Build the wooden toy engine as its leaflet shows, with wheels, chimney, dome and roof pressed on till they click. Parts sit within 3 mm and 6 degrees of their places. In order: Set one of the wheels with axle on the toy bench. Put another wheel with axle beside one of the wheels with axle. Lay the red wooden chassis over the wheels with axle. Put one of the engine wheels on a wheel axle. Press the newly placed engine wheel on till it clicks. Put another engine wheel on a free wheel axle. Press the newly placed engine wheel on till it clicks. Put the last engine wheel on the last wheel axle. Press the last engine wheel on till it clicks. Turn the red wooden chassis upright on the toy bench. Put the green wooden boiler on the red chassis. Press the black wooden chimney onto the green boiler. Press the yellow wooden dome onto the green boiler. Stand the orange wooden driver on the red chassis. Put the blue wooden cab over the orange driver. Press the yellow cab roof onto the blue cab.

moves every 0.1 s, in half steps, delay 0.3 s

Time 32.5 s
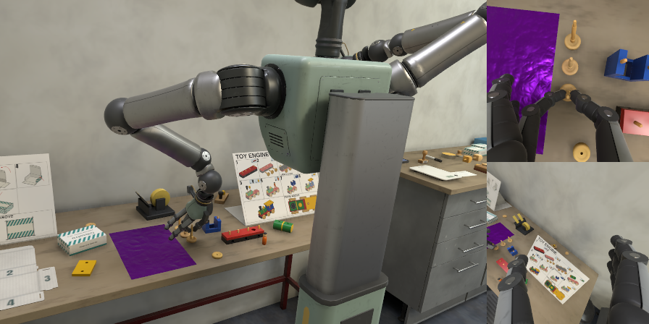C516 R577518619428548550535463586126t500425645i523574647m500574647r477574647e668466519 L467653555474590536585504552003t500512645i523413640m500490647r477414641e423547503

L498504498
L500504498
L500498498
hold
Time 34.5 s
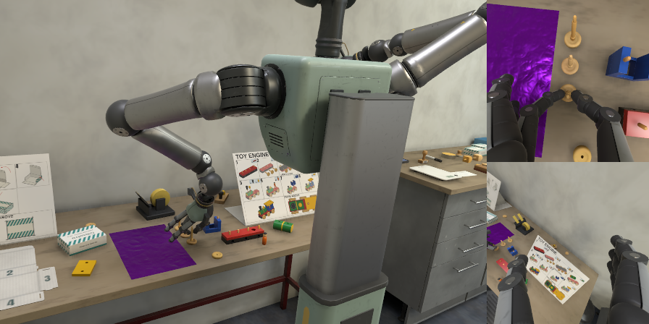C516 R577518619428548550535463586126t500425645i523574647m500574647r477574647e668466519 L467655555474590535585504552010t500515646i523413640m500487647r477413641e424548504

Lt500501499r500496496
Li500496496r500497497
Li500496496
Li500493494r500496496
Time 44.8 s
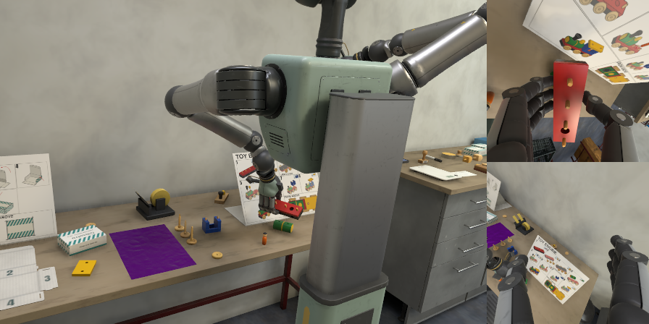C516 R577519619428548550535463586126t500425645i523574647m500574647r477574647e668466518 L542639589529586541549449571038t500529644i523473647m500473647r477473646e455540544

B500503500
B500513500
L498498496 B500528500
B500541500
B500551499
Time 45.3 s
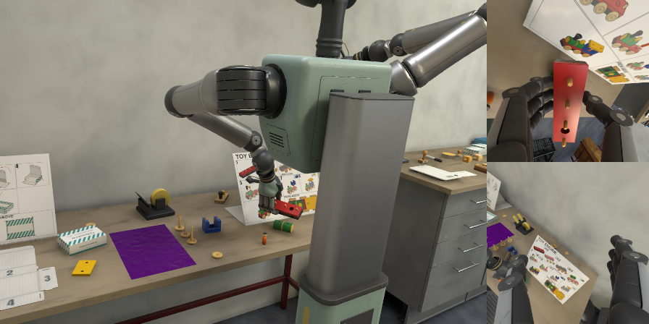C516 R577519620428548550535463586126t500425645i523574647m500574647r477574647e668466518 L542639589529586541549449571038t500529644i523473647m500473647r477473646e455540543

B501558499
B501560500
B500556500
B500549499
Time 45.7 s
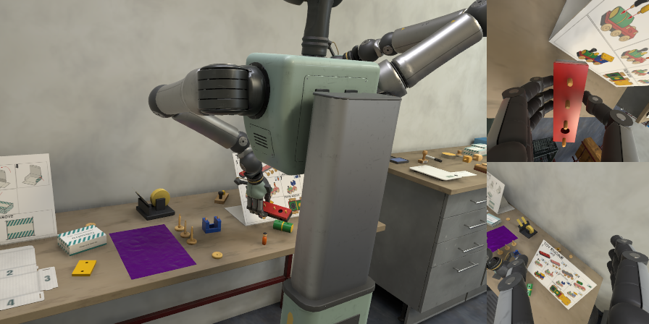C516 R563519611428548550535463586126t500425645i523574647m500574647r477574647e654465510 L528639581529586541549449571038t500529644i523473647m500473647r477473646e440540535

B500540499
B500529500
B500514500
hold
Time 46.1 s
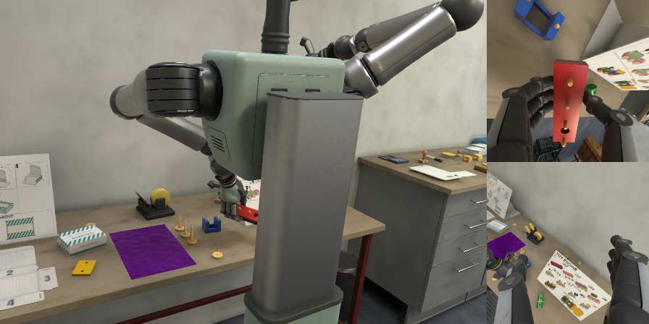C516 R540518598428548550535463586126t500425645i523574647m500574647r477574647e632466498 L505639568530586541549449571038t500529644i523473647m500473647r477473646e419540523

hold
hold
hold
hold
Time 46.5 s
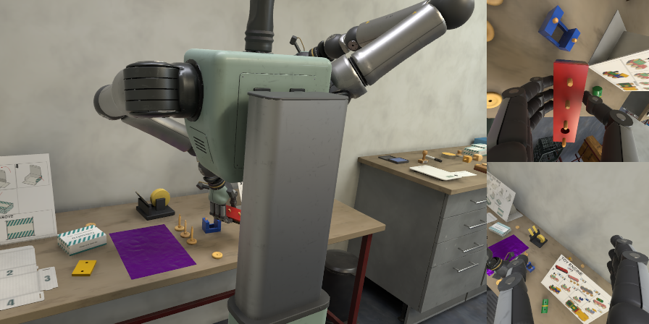C516 R533518594428548550535463586126t500425645i523574647m500574647r477574647e625466494 L498639564530586542549449571038t500529644i523473647m500473647r477473646e412540519

hold
hold
hold
hold
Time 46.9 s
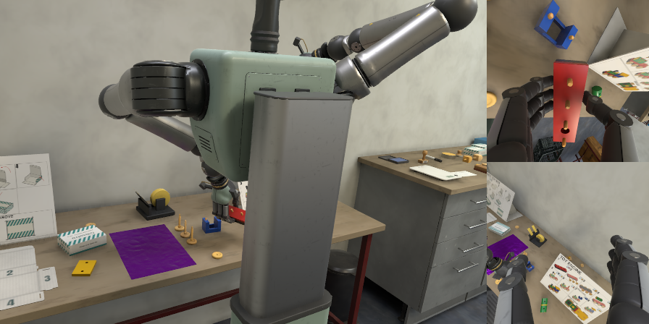C516 R535519595428548550535463586126t500425645i523574647m500574647r477574647e625466494 L500639565530586541549449571038t500529644i523473647m500473647r477473646e412540520

hold
L498494496
L496492496
L494494495
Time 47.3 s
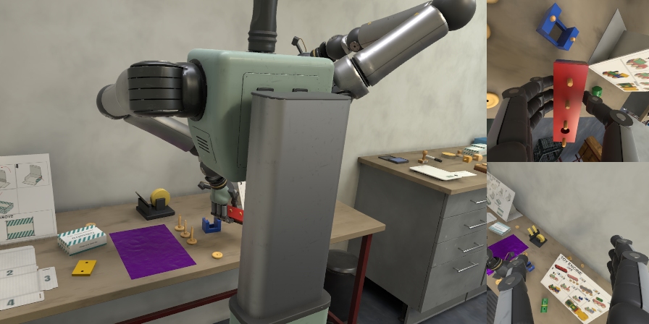C516 R535519595428548550535463586126t500425645i523574647m500574647r477574647e625466494 L499639565530586541549449571038t500529644i523473647m500473647r477473646e412540520

hold
L498500498
L500502498
L500502496
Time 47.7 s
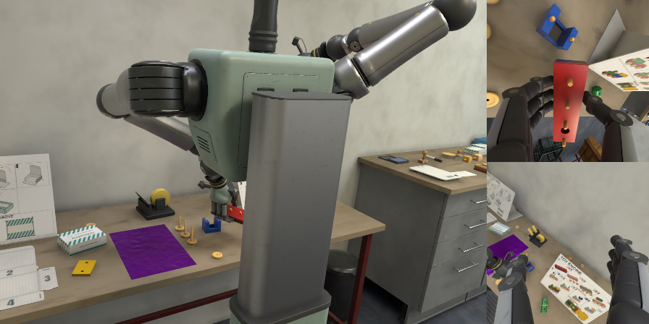C516 R535518595428548550535463586126t500425645i523574647m500574647r477574647e625466494 L499638565530586541549449571038t500529644i523473647m500473647r477473646e412539519

L498500496
hold
hold
hold
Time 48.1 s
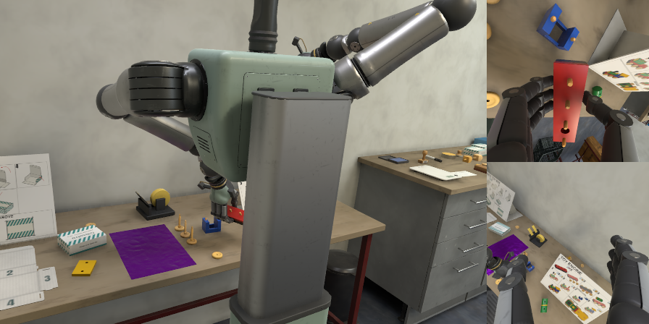C516 R535519595428548550535463586126t500425645i523574647m500574647r477574647e625466494 L499639565530586541549449571038t500529644i523473647m500473647r477473646e412540519

hold
R502506498496504502500t500503500i500497500m500497500r500497500e507506509
R504512500489508505500t500507500i500493500m500493500r500493500e522526516
R508518501485510509500t500509500i500491500m500491500r500491500e568592539
R506520501483510508500t500510500i500490500m500490500r500490500e587634559
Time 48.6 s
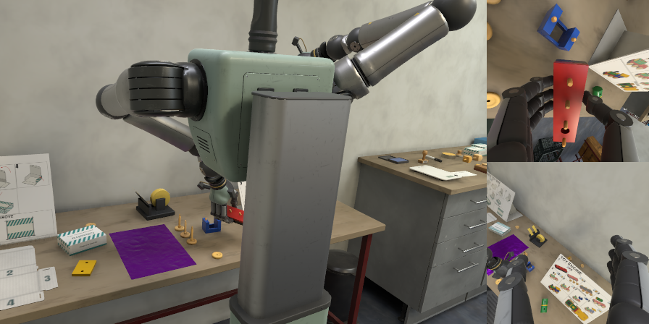C516 R535519595428548550535463586126t500425645i523574647m500574647r477574647e625466494 L499639564530586541549449571038t500529644i523473647m500473647r477473646e412540519

R504518500483510506500t500509500i500490500m500490500r500490500e560612560
R504520500483510504500t500508499i500490499m500490499r500490499e531572547
R502522498483512506500t500506499i500489499m500489499r500489499e524568541
R502530498477516508500t500506500i500489500m500489500r500489500e521580550 L494498495500500500500
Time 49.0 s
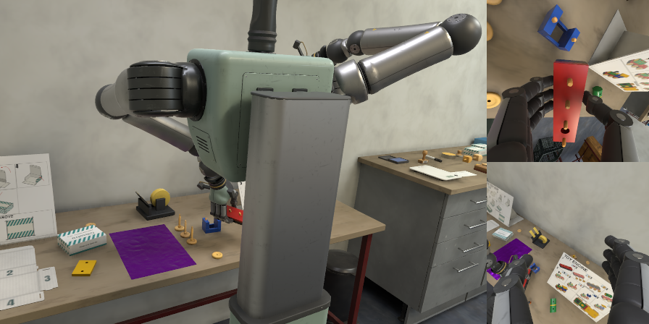C516 R536522596429549550543474587112t500434646i523563647m500563647r477563647e637483501 L499639564530586541549449571038t500529644i523473647m500473647r477473646e412540519

R504536500473518509500t500507500i500489500m500489500r500489500e516566546
R508540503471520511500t500508499i500489500m500489500r500489500e505536531
R508552501463524512500t500509499i500489500m500489500r500489500e501520526 L502498498
R506570497452532515500t500510500i500489500m500489500r500489500e499516528
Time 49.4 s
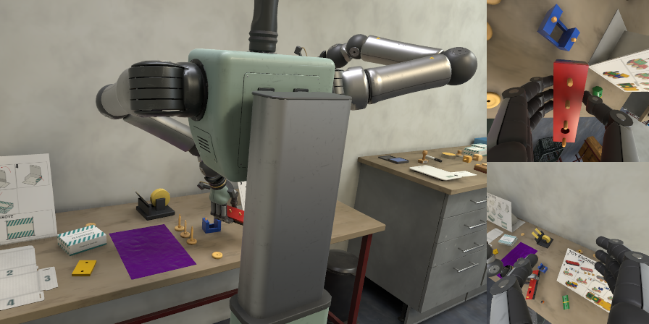C516 R538528597430552549552490585090t500442645i523550646m500550646r477550646e644501511 L499639564529586541549449571038t500529644i523473647m500473647r477473646e412540519

R503582492446536515500t500510500i500489500m500489500r500489500e497508532
R497588488444536513500t500510500i500495500m500495500r500495500e494502538
R491592485443536508500t500510500i500496500m500496500r500496500 Lt500478493i500514496
R490592481441536506500t500510500
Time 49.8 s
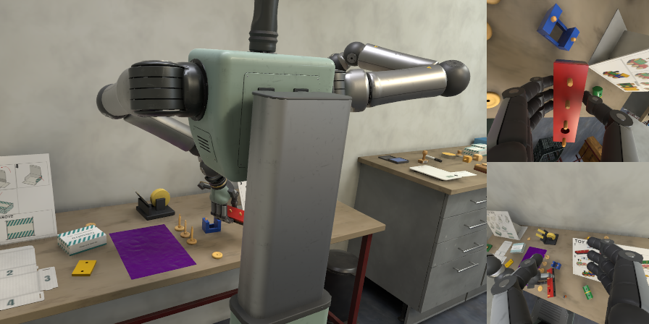C516 R539541598434559546567519572068t500451645i523537646m500537646r477537646e645507517 L499639565529586541549449571038t500529644i523473647m500473647r477473646e412540519

R488592477441536502500t500501500i500499500m500499500r500499500
R485592470442536496500t500509498i500494499m500494499r500494499
R483590468442538492500t500502500i500499500m500499500r500499500
R483584468445538490500t500505500
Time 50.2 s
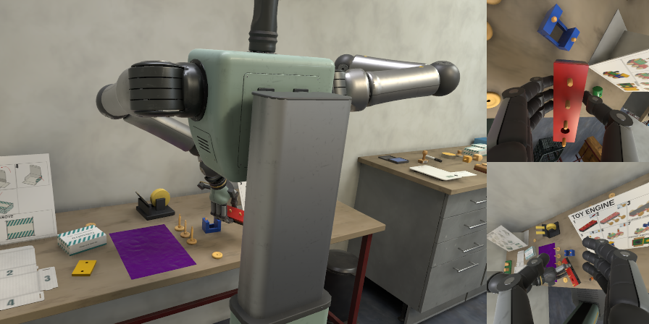C516 R538561595440572534579549536051t500462645i523531647m500531647r477531647e643508527 L499639564529586541549449571038t500529644i523473646m500473647r477473646e412540519

R483580468445538488500t500508499i500497500m500497500r500497500
R485576468445538486500t500515497i500492499m500492499r500492499
R485570468445540486500t500501500i500501500m500501500r500501500
R485564470447542487500t500496501
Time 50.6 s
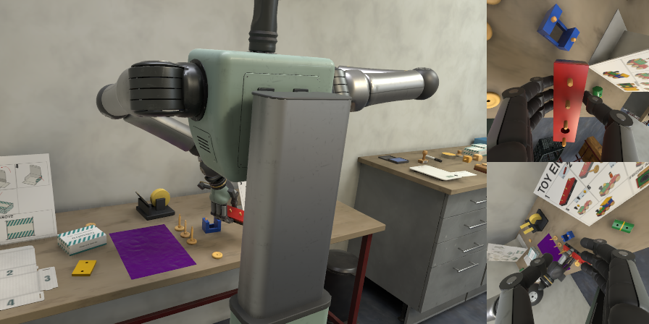C516 R535582589450585515585552490044t500467644i523529646m500529646r477529646e637514544 L499639565529586541549449571038t500529645i523473646m500473646r477473646e412540519

R487560473449542487500
R487556473449544487500t500496501e464536541
R484550476449546489500
R484546478451546489500
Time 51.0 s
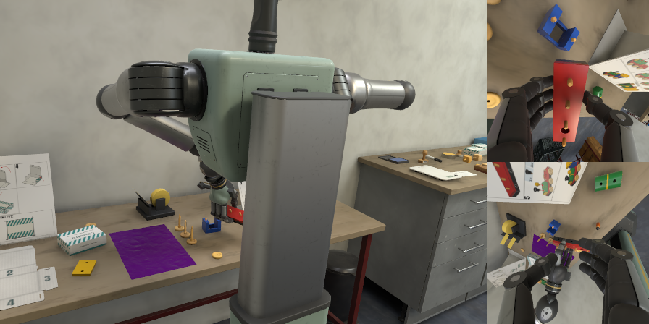C516 R532598583459591492579530446036t500473644i523527646m500527646r477527646e628525559 L499639565529586541549449571038t500529645i523473646m500473646r477473646e412540519

R486546479451544487500
R486542482453544487500
R485540486451546487500
R487536489451546485500
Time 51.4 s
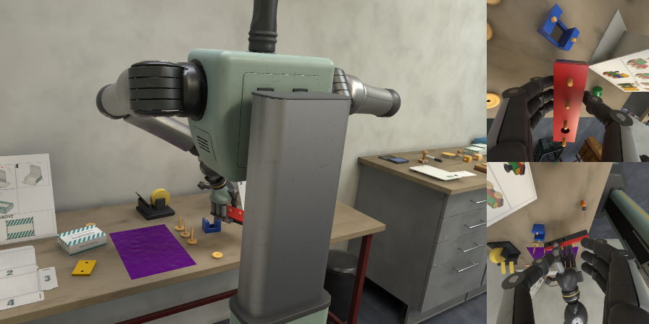C516 R529610577460587469556496417042t500469645i523529646m500529646r477529646e621533565 L499639565529586541549449571038t500529645i523473646m500473646r477473646e412540519

R489536489449544483500
R489536491449542483500
R491532493449542483500
R495530493450540481500
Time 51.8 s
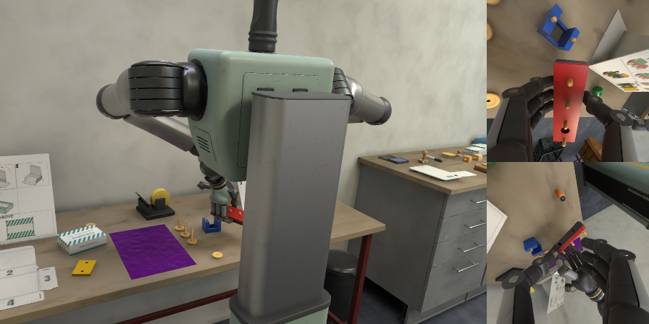C516 R526619574455576453523459412042t500469645i523529646m500529646r477529646e617540568 L499639565529586541549449571038t500529645i523473646m500473646r477473646e412540519

R498526496452534481500
R499520494457526484500
R498514496467520487500
R498510496479512490500
